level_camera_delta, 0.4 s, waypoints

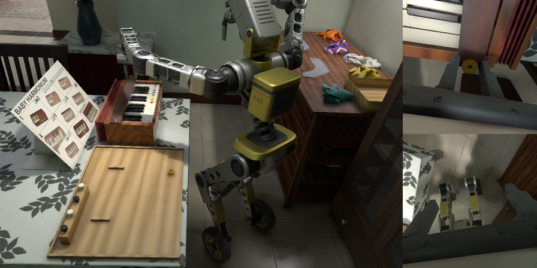R 188 490 1480, 0 100 0, 80 0 60, 110. L -318 685 1368, 0 100 0, -100 0 5, 33. Base. Camera 824, 3 60 80, 100 -6 0

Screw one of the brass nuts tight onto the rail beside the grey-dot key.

L500500500500500500467 B500500500
